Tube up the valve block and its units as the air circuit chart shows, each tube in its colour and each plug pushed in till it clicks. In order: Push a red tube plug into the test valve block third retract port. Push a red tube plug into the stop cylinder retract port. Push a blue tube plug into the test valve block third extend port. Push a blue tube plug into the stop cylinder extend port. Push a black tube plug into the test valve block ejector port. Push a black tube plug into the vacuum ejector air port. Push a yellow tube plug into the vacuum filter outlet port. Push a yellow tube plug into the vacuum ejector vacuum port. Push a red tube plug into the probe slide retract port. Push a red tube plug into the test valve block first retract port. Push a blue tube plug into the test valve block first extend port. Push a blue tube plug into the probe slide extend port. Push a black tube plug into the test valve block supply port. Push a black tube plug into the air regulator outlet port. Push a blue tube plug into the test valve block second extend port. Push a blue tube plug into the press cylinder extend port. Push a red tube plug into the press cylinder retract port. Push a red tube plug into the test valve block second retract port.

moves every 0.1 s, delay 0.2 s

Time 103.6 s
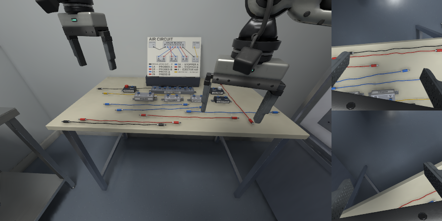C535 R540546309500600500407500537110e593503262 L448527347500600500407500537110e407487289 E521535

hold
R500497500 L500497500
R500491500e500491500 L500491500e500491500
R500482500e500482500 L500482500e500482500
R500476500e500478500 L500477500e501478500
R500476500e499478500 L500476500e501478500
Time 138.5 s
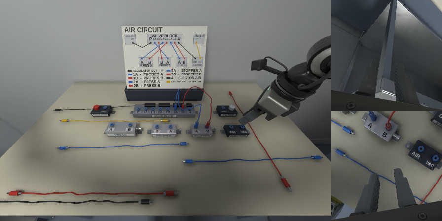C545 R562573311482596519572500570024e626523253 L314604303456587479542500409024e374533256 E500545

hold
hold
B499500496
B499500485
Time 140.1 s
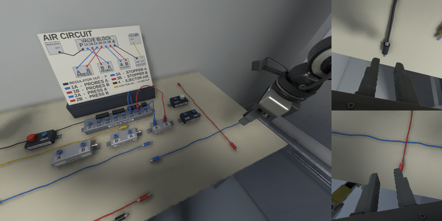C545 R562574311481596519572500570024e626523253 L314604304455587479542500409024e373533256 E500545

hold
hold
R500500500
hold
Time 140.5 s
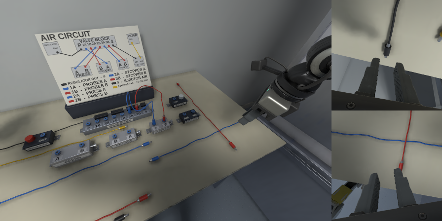C545 R562574311481596519572500570024e626523253 L314604304455587479542500409024e373533256 E500545

hold
L495504498498499505500
L490509495495497509500
L488513494493496512500
L487516494493496513500
L491518496495497510500
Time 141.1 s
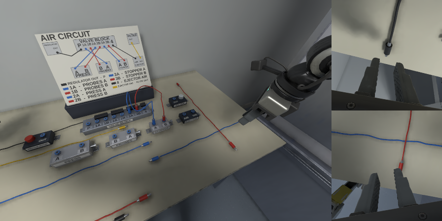C545 R562574311481596519572500570024e626523253 L311606302448581474545500411024e375536261 E500545

L496519498497499506500
L499516499498500503500
L500512499499500502500
L501506500
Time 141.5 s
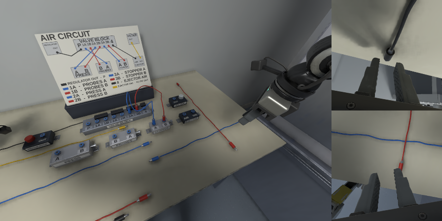C545 R562573311481596519572500570024e626523253 L308614301439572467548500412024e380542268 E500545

hold
hold
hold
L500500500500500500476
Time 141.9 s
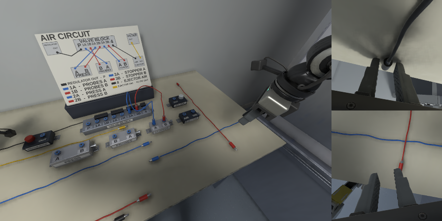C545 R562574311481596519572500570024e626523253 L308617301438571466548500412024e380543268 E500545

hold
hold
hold
hold
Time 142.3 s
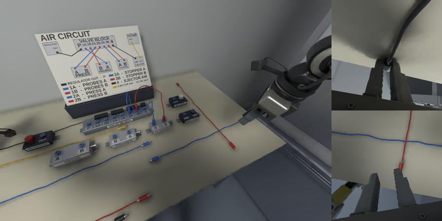C545 R562574311481596519572500570024e626523253 L308617301438571466548500412012e380543268 E500545

hold
R506503500498496498500 L501484501503500495500
R513507500497492496500 L503466502505501490500
R517508499496491496500 L506450502506503489500
R516508499496491496500 L510440504505506490500
R513507500497492496500 L514435506503508492500
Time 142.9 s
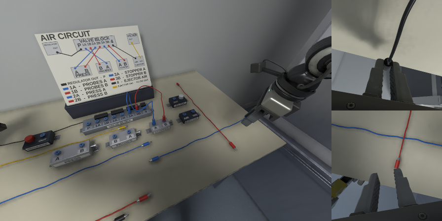C545 R567576311484598513565500576024e626523252 L310603302446579472545500411012e375534259 E500545

R511506500498493496500 L516434507502511495500
R510505500498494496500 L517433508501512497500
R509504500498495497500 L517432508501512497500
R509504500498495497500 L517433509500512496500
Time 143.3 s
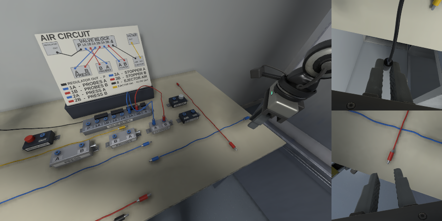C545 R572579311489599507556500583024e626524253 L317574305450585484531501405012e371528246 E500545

R509505500498495497500 L517433510500512497500
R509504500499495497500 L518433513500513498500
R508504500499495497500 L519433515499513499500e507475518
R508504500499496497500 L519433516499513500500
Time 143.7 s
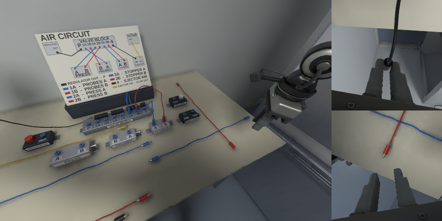C545 R576580311493600504549500587024e626524253 L324544309452588495512501401012e372523248 E500545

R507504500499496498500 L520433517500513502500
R506503500499496498500 L521435518500514504500
R505502500499497498500 L522436518500515505500
R505502501499498498500 L524436517501515506500
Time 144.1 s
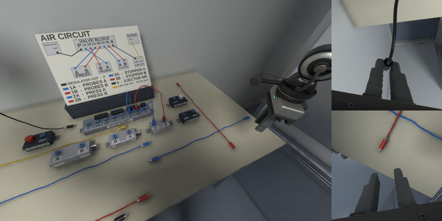C545 R579582311496600502543500590024e626525253 L333515316450586505491500400012e377510257 E500545

R505502501499498498500 L526437515502515507500
R504502500499497499500 L531439514502516507500
R504502500500497499500 L537443513501518505500
R504502500500498499500 L548455515500522501500e526469506
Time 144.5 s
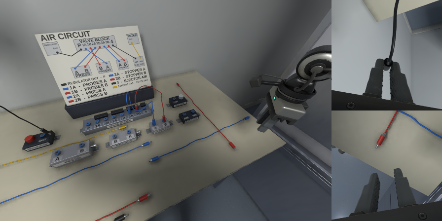C545 R581583311498600500540500592024e626525254 L345487323445581520467500406012e387495264 E500545

R503501500500499499500 L559471517498525496500e523473501
R501500500500499499500 L565491516495525493500e516478494
R500500500 L568506512493524490500e511483490
L569514505491519489500e509486490
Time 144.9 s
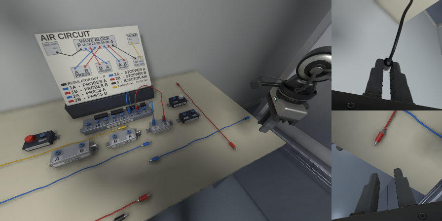C545 R582584311500600500537500593024e626525253 L370473329458584535436499423012e397483264 E500545

L570515499491513490500e510486492
L571516495491505491500e513486494
L570515492491499492500e517485497
L570514490492493493500e521485500
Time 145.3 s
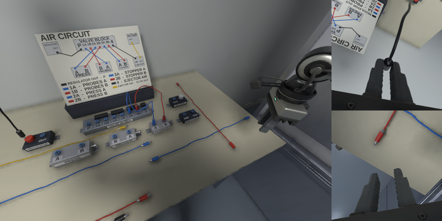C545 R582584311500600500537500593024e626525253 L401479329476592530422500438012e402476260 E500545

L570514489493489493500e524486503
L569514489494487493500e527488506
L569513489494485493500e528490508
L570513488494485492500e529491510
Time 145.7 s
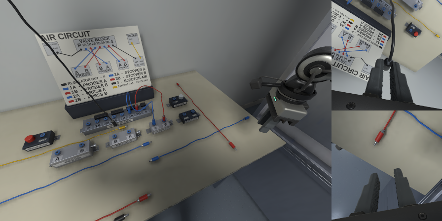C545 R582584311500600500537500593024e626525253 L432484324482597517431500428012e412470261 E500545

L571513488495485492500e530492510
L571513488495485492500e532494510
L571513488495485492500e534495509
L571513488496485492500e535497508
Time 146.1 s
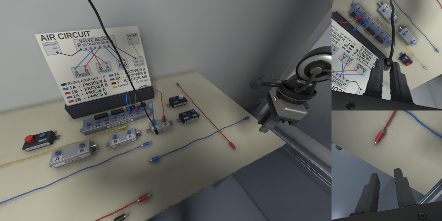C545 R582584311500600500537500593024e626525253 L463490318490599506448500414012e426466265 E500545

L572513488497485491500e536499507
L572512489497484491500e537501507
L571512490497484491500e539503507
L569512496498485491500e540506507
